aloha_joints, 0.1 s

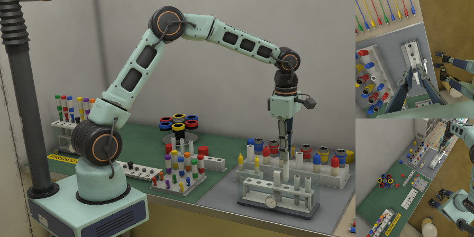R joints 8 36 -26 84 17 64 37, 525 -240 1050, -1 0 -100, -96 -27 1, 15. Torso joints 407. Base. Camera -589 -1055 1640, 62 72 -32, 74 -67 -7
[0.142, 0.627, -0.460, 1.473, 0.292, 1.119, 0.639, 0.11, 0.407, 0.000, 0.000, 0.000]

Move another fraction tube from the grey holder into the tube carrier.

[0.143, 0.632, -0.458, 1.477, 0.294, 1.110, 0.637, 0.09, 0.407, 0.000, 0.000, 0.000]
